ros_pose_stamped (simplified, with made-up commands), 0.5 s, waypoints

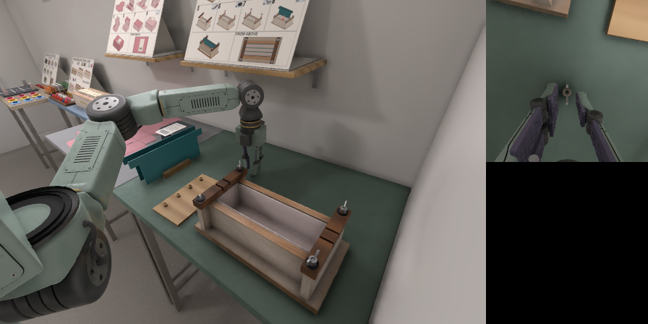R 764 49 44, 0 1 -100, -20 98 1, 25. Base. Camera 252 -349 478, 64 55 -54, 62 -78 -5
pose: {position: {x: 0.7644, y: 0.0494, z: 0.0437}, orientation: {x: 0.099, y: -0.995, z: -0.003, w: 0.001}}
gripper: {position: 0.0252}
base: {forward: 0.0000, left: 0.0000, turn_left: 0.000}

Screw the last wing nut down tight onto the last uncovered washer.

pose: {position: {x: 0.7639, y: 0.0499, z: 0.0192}, orientation: {x: 0.100, y: -0.995, z: -0.004, w: 0.001}}
base: {forward: 0.0000, left: 0.0001, turn_left: 0.000}
